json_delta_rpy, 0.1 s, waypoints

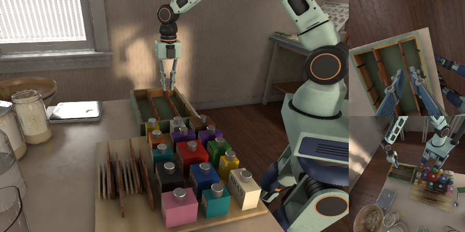R 551 -152 95, 0 0 -100, -87 -50 0, 19. Base. Camera 290 762 480, 21 -85 -49, -97 -25 2

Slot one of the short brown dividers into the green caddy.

{"arm": {"position": {"x": -1.2, "y": 11.3, "z": 24.9}, "rotation": {"roll": -0.3, "pitch": 0.4, "yaw": 0.7}}, "base": {"forward": 0.3, "left": -0.1, "turn_left": 0.0}}
